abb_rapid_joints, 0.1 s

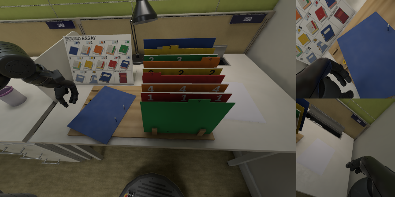R joints 35 105 18 98 105 -94 12, 369 -478 385, 0 0 -100, 100 0 0, 96, tips 15 -12 123, 21 106 124, 4 106 125, -13 107 122, -28 104 102. L joints 100 92 -74 122 84 -91 27, 365 427 146, -33 12 -94, -94 -2 33, 15, tips 15 -32 124, 24 -62 125, 6 -62 125, -10 -40 66, -22 -39 59. Torso joints 172. Base. Head 13 40. Camera 163 19 498, 62 17 -76, 22 -98 -4
T_ROB_R: MoveAbsJ [35.3,104.5,18.4,98.0,105.0,-93.7,12.5], vmax, fine, tool0;
T_ROB_R: g_MoveTo 96.0;
T_ROB_R: Set_thumb [14.9,-12.0,123.1];
T_ROB_R: Set_index [21.1,105.6,124.2];
T_ROB_R: Set_middle [3.9,106.3,125.3];
T_ROB_R: Set_ring [-12.5,106.7,121.6];
T_ROB_R: Set_little [-28.2,104.4,102.2];
T_ROB_L: MoveAbsJ [99.6,92.0,-74.4,122.1,83.6,-90.5,27.3], vmax, fine, tool0;
T_ROB_L: g_MoveTo 15.3;
T_ROB_L: Set_thumb [14.7,-31.7,124.3];
T_ROB_L: Set_index [23.8,-61.8,125.0];
T_ROB_L: Set_middle [6.4,-62.1,125.3];
T_ROB_L: Set_ring [-9.9,-40.1,65.9];
T_ROB_L: Set_little [-21.7,-39.0,59.5];
Set_torso [172.0];
Set_base [0.0,0.0,0.0];
Set_head [12.7,39.7];

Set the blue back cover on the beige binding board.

T_ROB_L: MoveAbsJ [95.0,98.0,-78.1,120.2,81.9,-82.9,18.4], vmax, fine, tool0;
T_ROB_L: g_MoveTo 14.8;
T_ROB_L: Set_thumb [14.8,-31.6,124.3];
T_ROB_L: Set_index [23.8,-61.0,125.0];
T_ROB_L: Set_middle [6.4,-62.2,125.3];
T_ROB_L: Set_ring [-9.9,-40.0,65.6];
T_ROB_L: Set_little [-21.5,-39.0,59.5];
Set_base [-0.1,0.2,0.0];
Set_head [12.8,39.8];
